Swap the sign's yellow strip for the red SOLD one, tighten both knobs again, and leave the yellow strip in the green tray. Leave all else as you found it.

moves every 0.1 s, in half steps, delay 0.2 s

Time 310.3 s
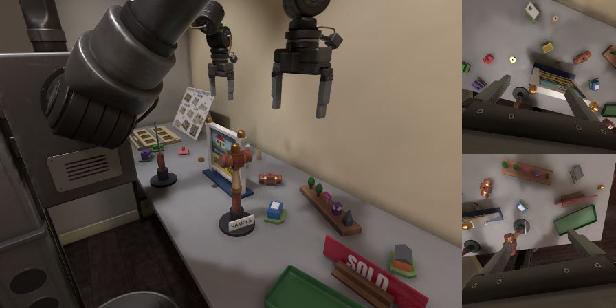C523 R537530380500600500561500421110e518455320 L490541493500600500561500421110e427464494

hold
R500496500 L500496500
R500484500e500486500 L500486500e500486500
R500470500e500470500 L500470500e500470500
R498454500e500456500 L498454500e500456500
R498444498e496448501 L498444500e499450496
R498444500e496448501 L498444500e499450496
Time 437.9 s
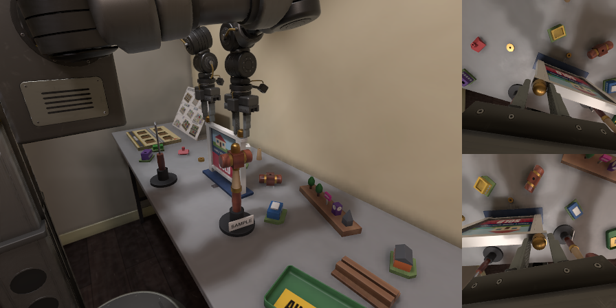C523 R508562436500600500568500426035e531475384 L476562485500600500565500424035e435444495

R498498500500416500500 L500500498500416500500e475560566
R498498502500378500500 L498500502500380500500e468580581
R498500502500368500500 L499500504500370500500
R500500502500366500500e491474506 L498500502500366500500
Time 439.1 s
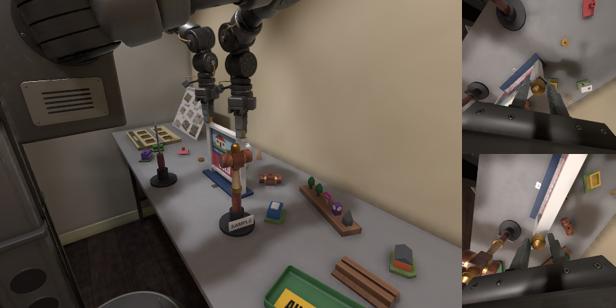C523 R508562436500600500526500597035e528464386 L476562485500600500528500596035e429463512

R500500500500366500500 L500500498500366500500
R500500502500366500500 L500500500500366500500
R498500500500368500500e483474509 L498502500500368500500
R500498500500368500500 L500500500500368500500e498504502
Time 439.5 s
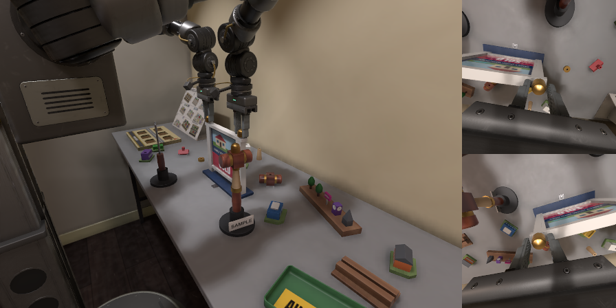C523 R508562436500600500432500573035e525458388 L476562485500600500434500575035e428468513

R500500498500366500500e492488503 L500500500500366500500e502496498
R500498500500368500500e506506497 L500498500500368500500
R502500498500370500500 L500500498500368500500e502498498
R502500500500368500500e504504497 L502500500500368500500
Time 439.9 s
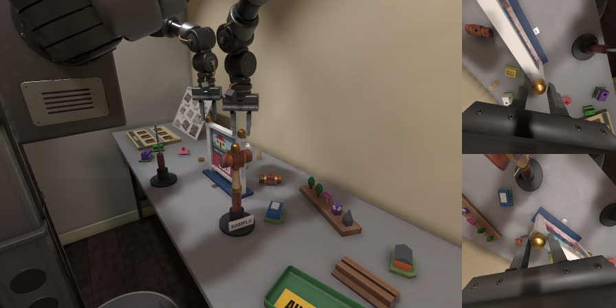C523 R508562436500600499400500503035e522454389 L476562485500600500400500506035e428468513

R500500500500366500500 L500500500500366500500e502494498
R498500500500366502500e504504497 L498500500498366500500e500498500
R500500500500366500500 L500498500500366500500
R498500500500368500500 L500500500500368500500e498506502
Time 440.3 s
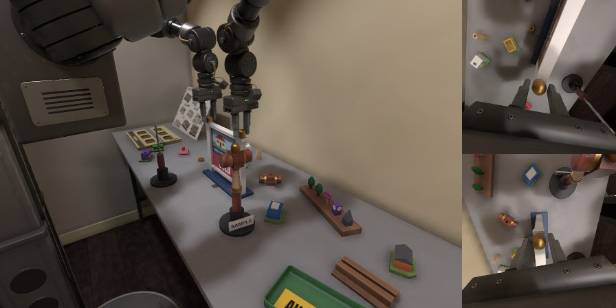C523 R508562436500600500434500425035e523455389 L476562485500600500433500426035e428469513

R500498500500366500500 L500500500500368500500
R500500500500388500500 L498500500500390500500
R500500500500420500500 L498500500500420500500e500510502
R500500500500446500500 L500500498500444500500e502494498
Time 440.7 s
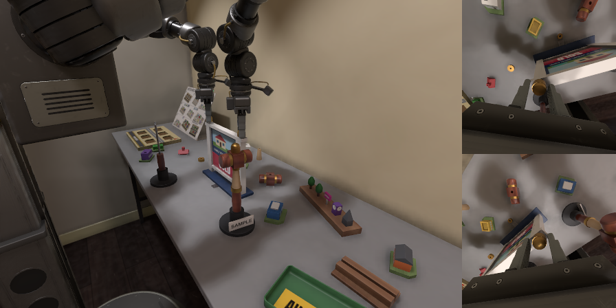C523 R508562436500600500525500403035e521452390 L476562485500600500522500403035e428471514

R500500498500454500500 L500500498500452500500
R500500498500454500500e473472517 L500500498500454500500
R498500500500456500465e430438541 L500500500500458500465e494548513
R500498500500472500500e430442541 L500500500500472500500e494556513
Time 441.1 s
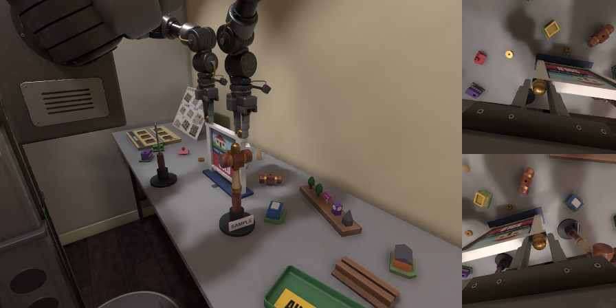C523 R508562436500600500557500418035e519449391 L476562485500600500555500417035e428471514

L496500503
L498500500500498500500
R500496500500500500500
hold
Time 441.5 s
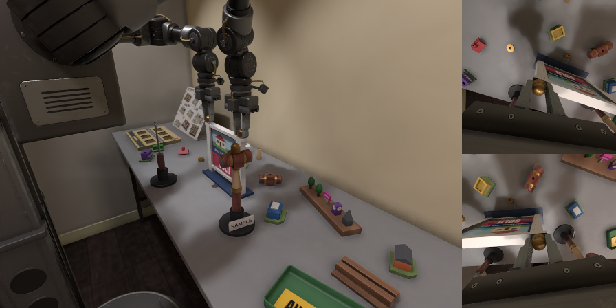C523 R508562436500600500567500426026e510442396 L477562485500600500565500424026e428477515

hold
hold
hold
R498494502
hold
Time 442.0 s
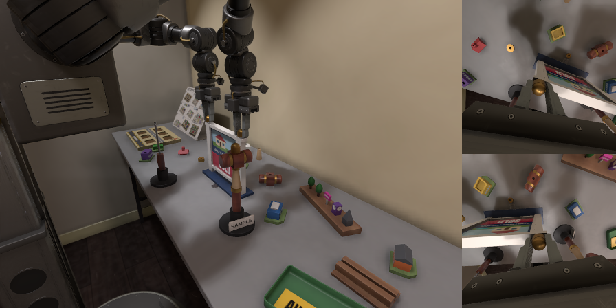C523 R508562436500600500567500426026e510442397 L477562485500600500565500424026e427477516

hold
R498494502500550500500e540528474 L498500500500550500500e502456491
R498494502500600500500e577564453 L498500500500600500500e505440485
R498494502500632500500e577572453 L498500500500632500500
R498494502500634500500 L498500500500634500500
R498494502502632500500 L498500500500632500500e506474489
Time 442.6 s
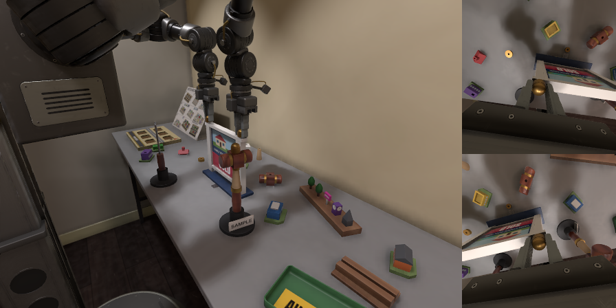C523 R508562436501600500542500409026e516448393 L477562485500600500540500408026e428471514

R498494502502634500500 L496500501500634500500
R498494502502636500500 L498500500500634500500
R498494502502634500500 L498500500500634500500
R498494502502634500500 L498500502500634500500
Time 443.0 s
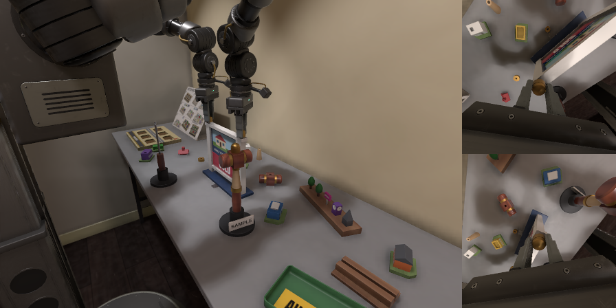C523 R508562436500600500456500410026e524456388 L477562485500600500453500412026e428466512

R498494502502632500500e511516492 L498500502502634500500
R498494502502634500500 L498500502502632500500
R498494502500632500500 L498500502500632500500
R500494502500634500500e509518494 L498500502500634500500e506476487
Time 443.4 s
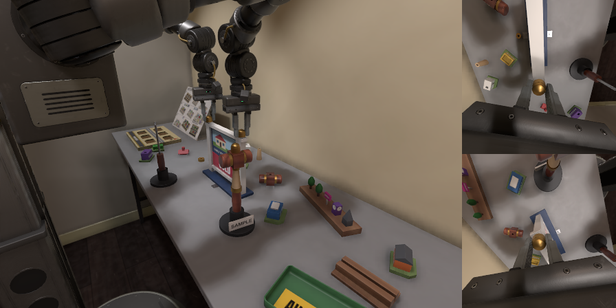C523 R508562436500600500402500480026e527462387 L477562485500600500402500482026e429463511

R500494502500632498500e504508497 L498500502502634500500
R500494502500632498500 L500500502502632500500e504486491
R500494502500634498500 L500500502500632500500
R500494502500634498500 L500500502500632500500e502496498
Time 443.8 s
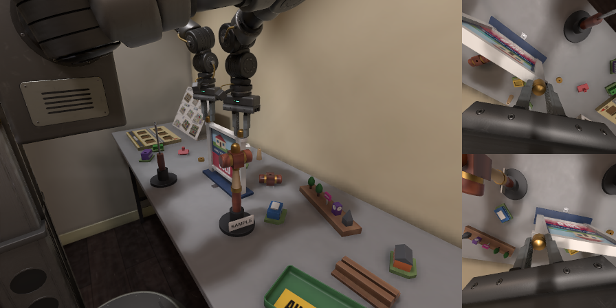C523 R508562436500600500430500572026e529466385 L476562485500600500432500574026e430458508

R500494502500634500500e504510497 L500500502500634498500e500498498
R500494502500634500500e498494500 L500500502500634498500e498504502
R500494502500632498500 L500500500500632500500e500504502
R500494502500632500500e498492502 L500500500500632500500e497506505
